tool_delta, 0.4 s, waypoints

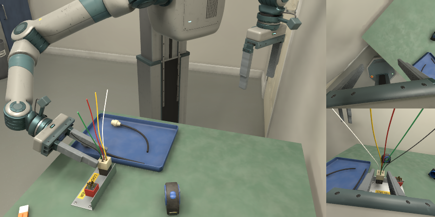R -183 533 602, 89 37 -26, -28 0 -96, 46. L 301 388 807, 0 100 0, -80 0 -60, 128. Camera 618, 0 53 85, 100 0 0

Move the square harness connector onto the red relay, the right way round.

R496501541500500500500 L500500500
